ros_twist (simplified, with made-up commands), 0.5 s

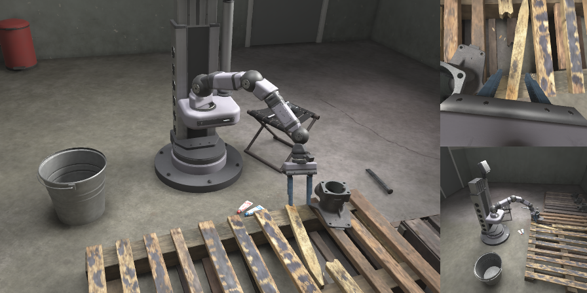R 641 249 200, 42 -8 -91, -19 -98 0, 64. Camera 1722 -492 1221, -81 29 -52, 31 95 4

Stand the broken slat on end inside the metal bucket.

twist: {linear: {x: 0.000, y: -0.011, z: -0.028}, angular: {x: 0.02, y: 0.05, z: -0.01}}
gripper: {position: 0.064}
